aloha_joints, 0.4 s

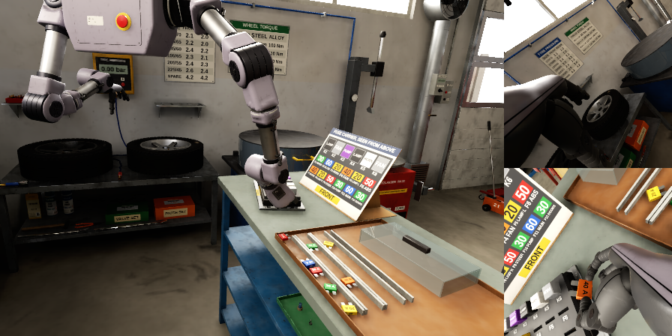R joints -59 39 73 -109 -25 -70, 86 -537 85, 91 8 -42, -22 -75 -62, 14, tips 15 26 108, 23 65 109, 5 45 63, -12 43 56, -28 40 51. L joints -25 5 135 0 -45 -2, 408 288 310, 47 8 -88, -88 10 -46, 96, tips 15 12 123, 26 -105 124, 5 -106 125, -16 -106 122, -40 -102 103. Torso joints 714. Base. Camera -1001 -590 508, 94 15 -29, 18 -98 5
[-0.437, 0.086, 2.357, -0.004, -0.785, -0.040, 1.00, 0.015, 0.012, 0.123, 0.026, -0.105, 0.124, 0.005, -0.106, 0.125, -0.016, -0.106, 0.122, -0.040, -0.102, 0.103, -1.036, 0.684, 1.274, -1.909, -0.429, -1.229, 0.15, 0.015, 0.026, 0.108, 0.023, 0.065, 0.109, 0.005, 0.045, 0.063, -0.012, 0.043, 0.056, -0.028, 0.040, 0.051, 0.714, 0.000, 0.000, 0.000]

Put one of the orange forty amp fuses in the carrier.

[-0.437, 0.086, 2.357, -0.004, -0.785, -0.040, 1.00, 0.015, 0.012, 0.123, 0.026, -0.105, 0.124, 0.005, -0.106, 0.125, -0.016, -0.106, 0.122, -0.040, -0.102, 0.103, -1.034, 0.677, 1.309, -1.943, -0.463, -0.911, 0.00, 0.017, 0.036, 0.105, 0.022, 0.056, 0.105, 0.005, 0.045, 0.063, -0.012, 0.043, 0.056, -0.028, 0.041, 0.051, 0.714, 0.000, 0.000, 0.000]
